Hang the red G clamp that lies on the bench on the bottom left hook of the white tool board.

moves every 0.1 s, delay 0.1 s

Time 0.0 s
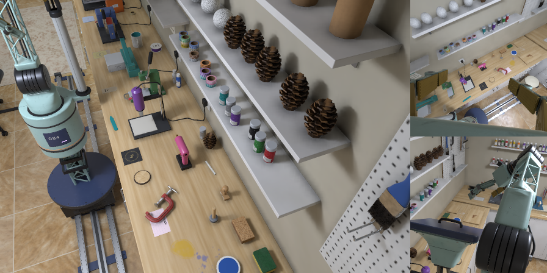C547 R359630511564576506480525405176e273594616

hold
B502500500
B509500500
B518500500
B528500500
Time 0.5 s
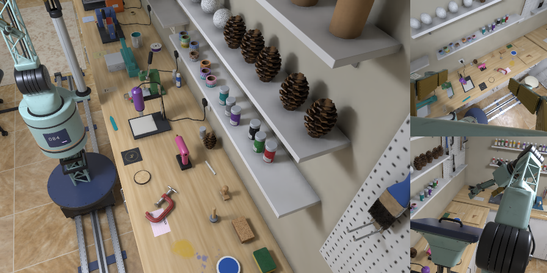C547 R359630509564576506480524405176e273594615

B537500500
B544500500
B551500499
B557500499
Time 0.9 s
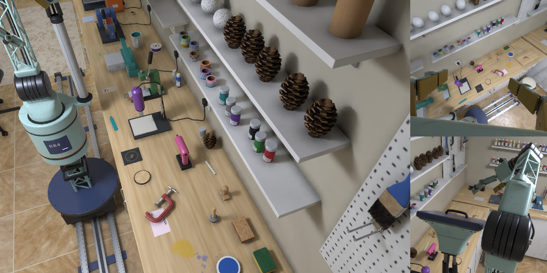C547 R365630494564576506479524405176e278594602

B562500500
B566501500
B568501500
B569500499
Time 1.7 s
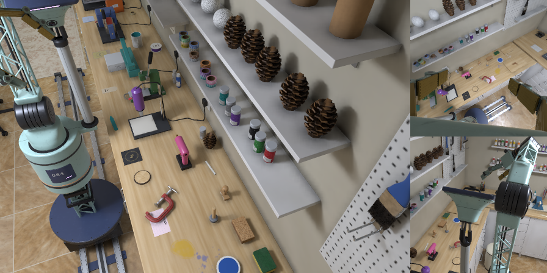C547 R385630443564576506479525405176e298594552

B555501499
B549500500
B542500500
B534500500
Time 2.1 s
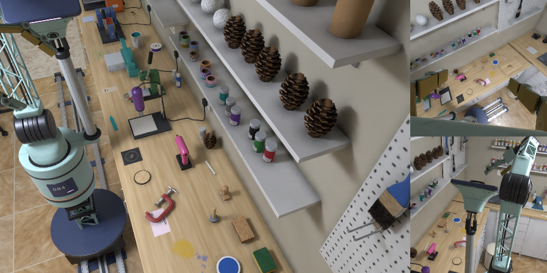C547 R392630422564576506480525405176e306594530

B525500500
B515500500
B506500500
hold
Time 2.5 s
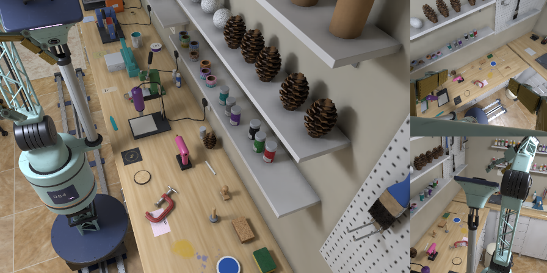C547 R396630414564576506480525405176e311594519

hold
hold
hold
hold
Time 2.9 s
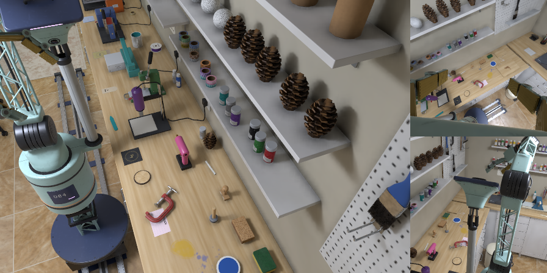C547 R396630414564576506479525405176e310594519

hold
hold
R510508508500496500495
R521518516501491499490
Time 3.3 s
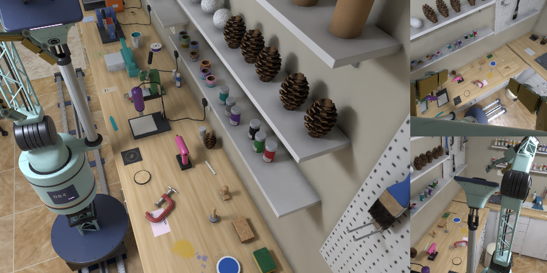C547 R396630414564576506479525405176e310594519

R530528521499486498500
R534532522497483495494
R536536524496482494500
R536538523497483494495
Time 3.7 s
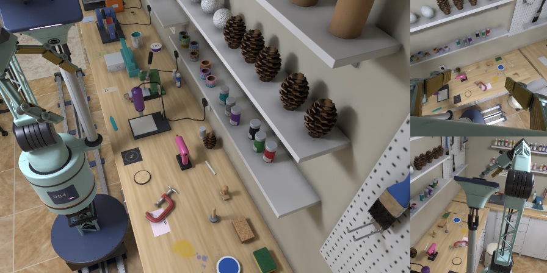C547 R407640422564575516497523403161e308594516

R534541520498484494500
R533544516498485494495
R531547511499487495500
R529549507500488496495
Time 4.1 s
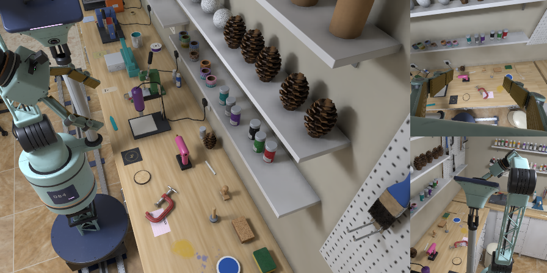C547 R423660431564571530525518405151e309593508

R526551504500490496500
R524553501500492496494
R521554500499493497500
R520555498499493498495
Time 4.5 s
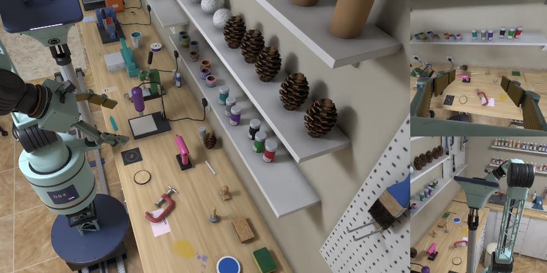C547 R434681432562567539539517410141e316592495

R518555497499494498500
R516556497499495499495
R514557498498495499500
R513557497498495499495
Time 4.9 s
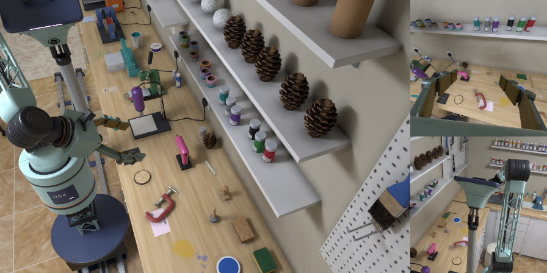C547 R441704431560566545549515414131e327592479

R512558498497495499500
R510558499497496499495
R509558500496496499500
R507558500495495500495
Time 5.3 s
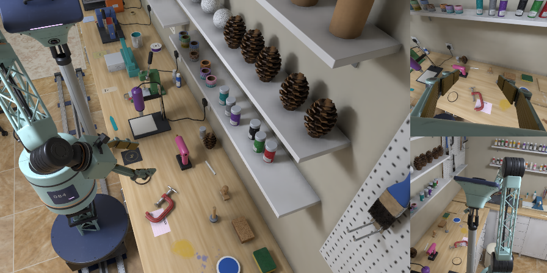C547 R446728431558565549556512418121e340596463

R506559501495495500500
R505559502495495500495
R503559502495494501500
R502558503494494501497
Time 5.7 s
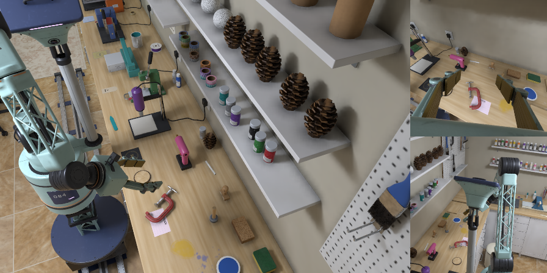C547 R449752432555567550563507423112e354602448

R500558504494494501500
R498557505494494501500
R496557506493493501500
R495557507493493502500
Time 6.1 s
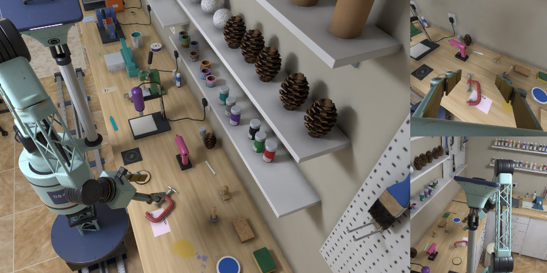C547 R449776433550570551571502429109e369611433

R493554507494493502500
R493550507495493503500
R496542506496495503500
R500532505498497503500
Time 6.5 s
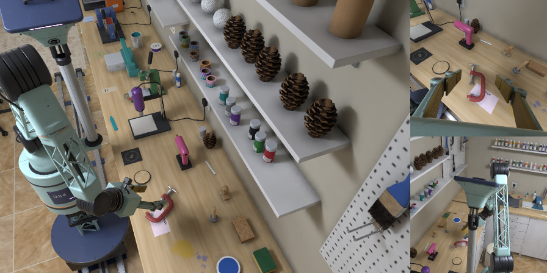C547 R446798436543574552578499437109e383622421

R501518502
hold
R499499500499500501500
R500499500
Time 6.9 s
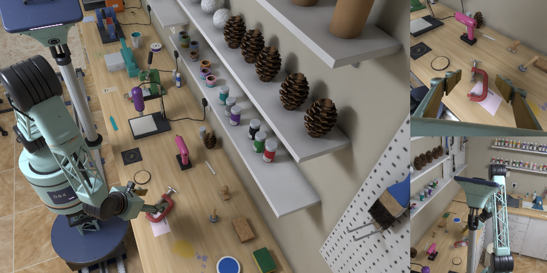C547 R447804437541575552579500439109e389628417

hold
R501502501
R505512503
R510524505
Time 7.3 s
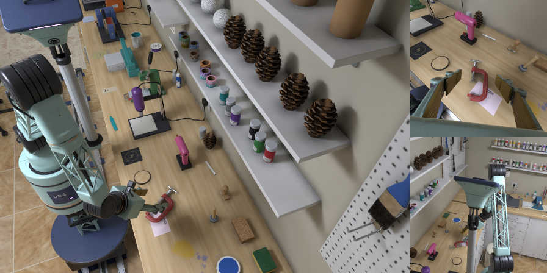C547 R447805437540575552579500439109e389628418

R514533507
R514535509
R512532510
R509527510
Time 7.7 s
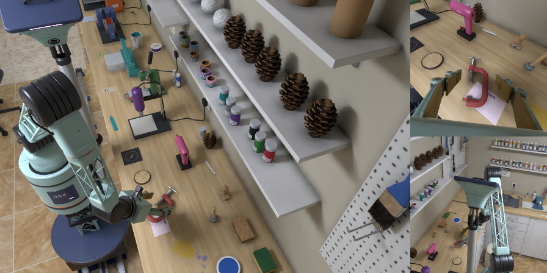C547 R453818441540575553579501439109e400637413

R505519507
R503513505499500500500
R502507502
hold
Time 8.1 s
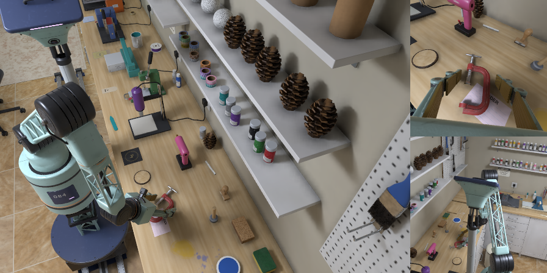C547 R455826444539575552580500439109e408645411

R500500500
hold
hold
hold
R500500500500500500460
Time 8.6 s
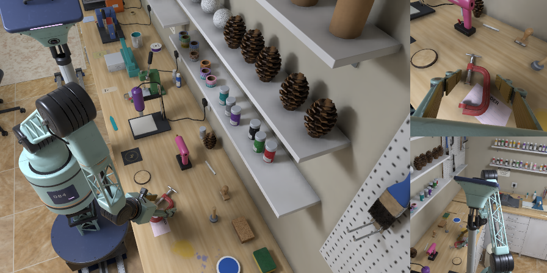C547 R455826444540576552579500439109e409645411

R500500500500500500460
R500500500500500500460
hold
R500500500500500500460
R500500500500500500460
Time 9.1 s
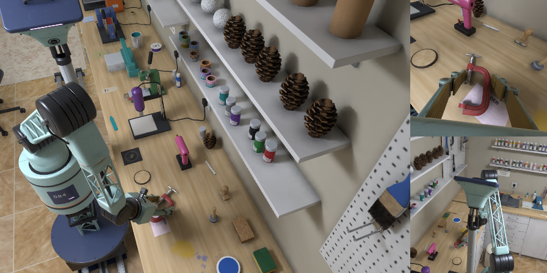C547 R455826444540576552579500439077e409645411

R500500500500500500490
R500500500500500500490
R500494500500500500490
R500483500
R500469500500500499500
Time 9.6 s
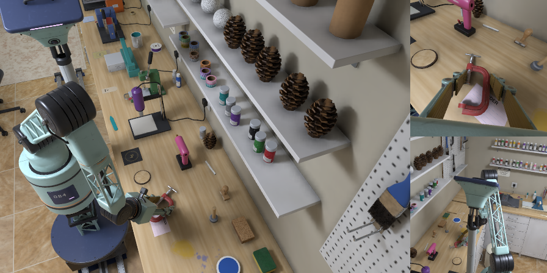C547 R455825444540576552579500439075e408645411

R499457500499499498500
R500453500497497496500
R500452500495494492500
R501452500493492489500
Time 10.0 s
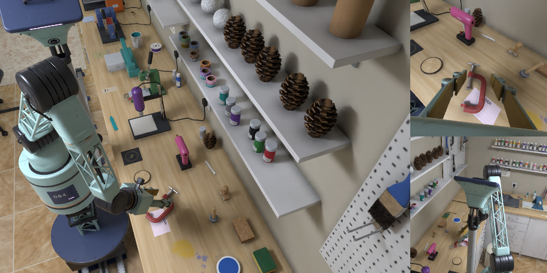C547 R455807444542576550581494441075e398631421

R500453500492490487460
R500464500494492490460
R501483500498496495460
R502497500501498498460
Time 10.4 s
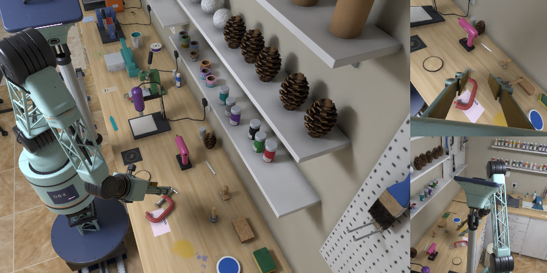C547 R455790444547575546584476452059e384618432

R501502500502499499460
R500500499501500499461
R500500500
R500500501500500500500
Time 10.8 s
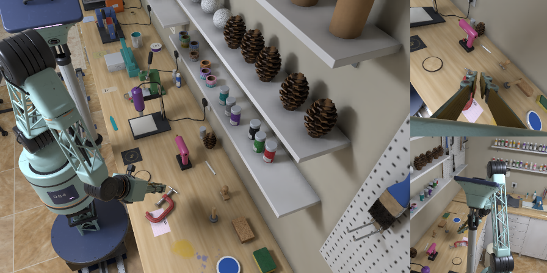C547 R455790443548574547584476452003e384618432

hold
hold
R499509499501501501540
R498519497502502502540
R498524496503503504540
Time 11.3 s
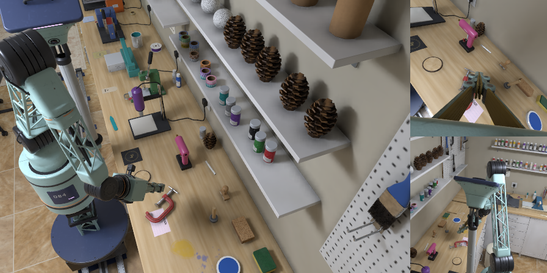C547 R455792444548574547584477452000e384618431

R498523496503504505540
R497523496503504505540
R497523496503504505540
R497523496503504506540
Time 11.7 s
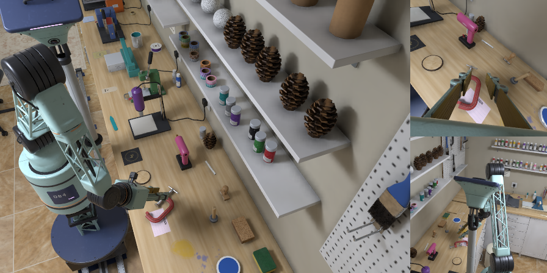C547 R454801442546574549583484446054e391625424

R498522497503504506540
R498523497503504506500
R499523498503505505500
R500523499503504504500
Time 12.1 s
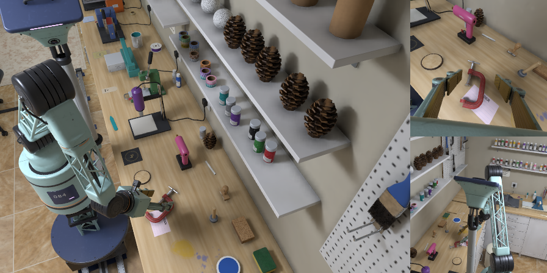C547 R453811441543575551581494441108e397633417

R501523501502503504500
R504522504
R505520507
R505517506
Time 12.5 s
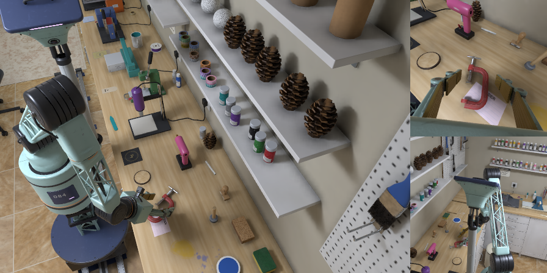C547 R454821441541575552578500438108e404641412

R503513505
R502507503
hold
R500500500
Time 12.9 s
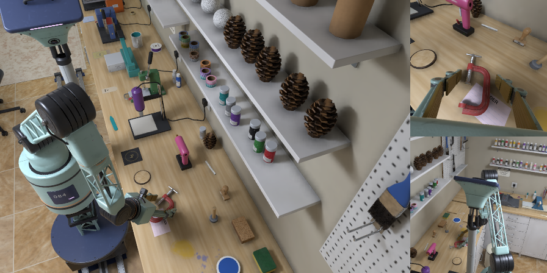C547 R455826443541575551578500438108e409646411

hold
R500500500500501500460
R500500500500500500460
R500500500500500500460
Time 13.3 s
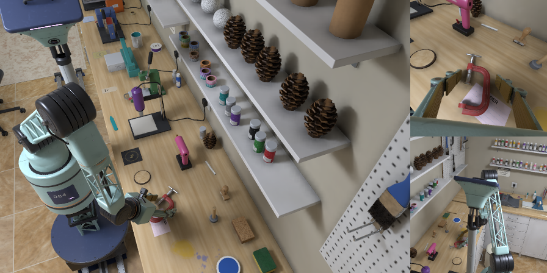C547 R455826443541576551578500437108e409645411

R500500500500500500460
R500500500500500500460
R500500500500500500460
R500500500500500500490
